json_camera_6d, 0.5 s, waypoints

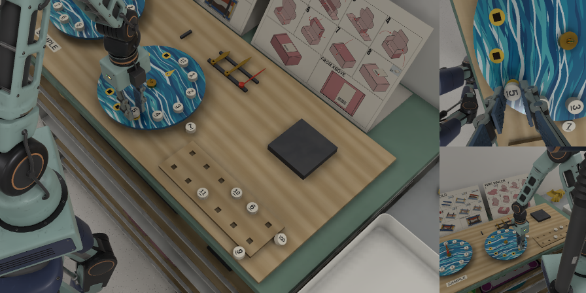R -209 -94 1411, 0 57 82, 71 -58 40, 24. Base. Camera 1192, 0 -56 -83
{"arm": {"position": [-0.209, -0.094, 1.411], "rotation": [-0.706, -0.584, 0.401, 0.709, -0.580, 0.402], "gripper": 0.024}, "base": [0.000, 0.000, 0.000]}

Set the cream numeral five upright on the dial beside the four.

{"arm": {"position": [-0.209, -0.090, 1.420], "rotation": [-0.712, -0.580, 0.397, 0.702, -0.585, 0.405], "gripper": 0.000}, "base": [0.000, 0.000, 0.000]}
